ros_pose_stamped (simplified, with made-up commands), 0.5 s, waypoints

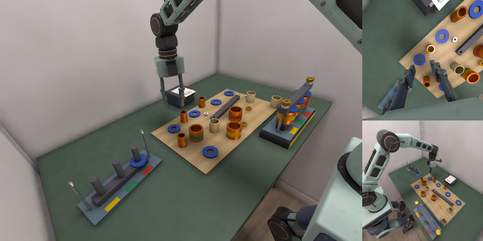R 622 7 939, 0 0 -100, -45 -89 0, 49. Base. Camera 130 384 1276, 64 -52 -57, -68 -73 -9
pose: {position: {x: 0.6217, y: 0.0069, z: 0.9385}, orientation: {x: -0.973, y: 0.233, z: 0.000, w: 0.001}}
gripper: {position: 0.0487}
base: {forward: 0.0000, left: 0.0000, turn_left: 0.000}

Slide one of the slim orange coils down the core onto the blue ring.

pose: {position: {x: 0.6352, y: -0.0424, z: 0.8990}, orientation: {x: -0.973, y: 0.230, z: -0.001, w: 0.001}}
base: {forward: -0.0001, left: -0.0001, turn_left: 0.000}
